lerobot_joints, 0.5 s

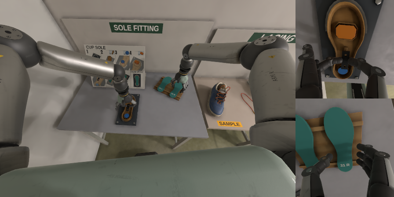R joints 98 31 -126 70 -62 17 -98, 631 -293 51, 0 0 -100, -65 -76 0, 63, tips 0 -41 145, 23 39 147, 0 39 147, -23 39 147. L joints 105 17 -130 102 -53 7 -106, 494 102 43, -1 0 -100, -14 -99 0, 12, tips 0 17 129, 23 -87 141, 0 -13 131, -23 -78 145. Torso joints 777. Base. Camera 128 -7 653, 57 -5 -82, -9 -100 0
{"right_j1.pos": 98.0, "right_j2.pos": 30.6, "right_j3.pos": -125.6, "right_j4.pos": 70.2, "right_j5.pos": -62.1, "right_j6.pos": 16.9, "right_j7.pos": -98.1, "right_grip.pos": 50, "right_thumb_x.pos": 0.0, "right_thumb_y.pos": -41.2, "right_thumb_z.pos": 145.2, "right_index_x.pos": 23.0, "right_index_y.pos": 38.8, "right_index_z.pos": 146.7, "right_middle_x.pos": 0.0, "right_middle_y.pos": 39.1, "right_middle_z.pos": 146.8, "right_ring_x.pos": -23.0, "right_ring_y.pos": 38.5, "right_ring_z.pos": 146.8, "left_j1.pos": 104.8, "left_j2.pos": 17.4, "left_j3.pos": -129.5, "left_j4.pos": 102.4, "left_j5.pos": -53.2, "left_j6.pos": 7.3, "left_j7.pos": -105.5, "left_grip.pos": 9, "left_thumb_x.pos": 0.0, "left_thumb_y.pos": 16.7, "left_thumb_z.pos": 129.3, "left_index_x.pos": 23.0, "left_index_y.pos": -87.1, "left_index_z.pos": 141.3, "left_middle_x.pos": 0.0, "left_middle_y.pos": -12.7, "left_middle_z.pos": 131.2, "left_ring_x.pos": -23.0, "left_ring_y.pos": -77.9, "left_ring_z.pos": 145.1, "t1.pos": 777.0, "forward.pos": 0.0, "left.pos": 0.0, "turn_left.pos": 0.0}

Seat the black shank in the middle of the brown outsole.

{"right_j1.pos": 94.9, "right_j2.pos": 29.6, "right_j3.pos": -126.0, "right_j4.pos": 68.0, "right_j5.pos": -59.5, "right_j6.pos": 15.9, "right_j7.pos": -98.5, "right_grip.pos": 50, "right_thumb_x.pos": 0.0, "right_thumb_y.pos": -41.3, "right_thumb_z.pos": 145.2, "right_index_x.pos": 23.0, "right_index_y.pos": 39.5, "right_index_z.pos": 146.8, "right_middle_x.pos": 0.0, "right_middle_y.pos": 39.2, "right_middle_z.pos": 146.9, "right_ring_x.pos": -23.0, "right_ring_y.pos": 39.6, "right_ring_z.pos": 146.8, "left_j1.pos": 100.4, "left_j2.pos": 18.3, "left_j3.pos": -126.9, "left_j4.pos": 100.1, "left_j5.pos": -55.5, "left_j6.pos": 4.6, "left_j7.pos": -108.0, "left_grip.pos": 0, "left_thumb_x.pos": 0.0, "left_thumb_y.pos": 10.8, "left_thumb_z.pos": 126.2, "left_index_x.pos": 23.0, "left_index_y.pos": -88.6, "left_index_z.pos": 140.6, "left_middle_x.pos": 0.0, "left_middle_y.pos": -3.7, "left_middle_z.pos": 126.8, "left_ring_x.pos": -23.0, "left_ring_y.pos": -78.3, "left_ring_z.pos": 144.8, "t1.pos": 779.2, "forward.pos": -0.1, "left.pos": 0.0, "turn_left.pos": 0.0}
